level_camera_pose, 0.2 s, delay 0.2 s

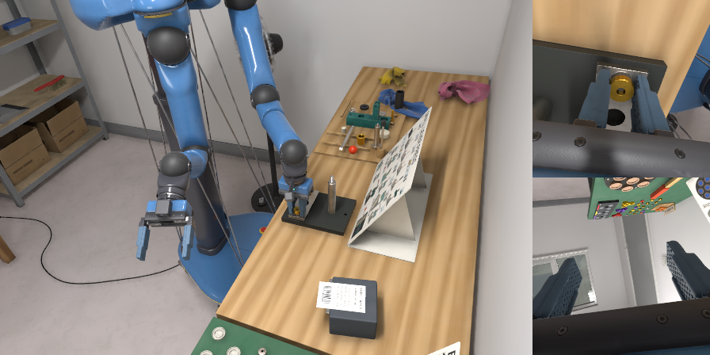R -298 679 620, -6 42 -90, 100 0 -7, 94. L 13 889 961, 0 100 1, -91 0 42, 26. Base. Camera 1717, -6 61 79, 100 10 0
R426670405494542410600500493094 L503722490500600501409500542026 B500500500

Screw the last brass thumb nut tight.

L503722490501600501474499597000
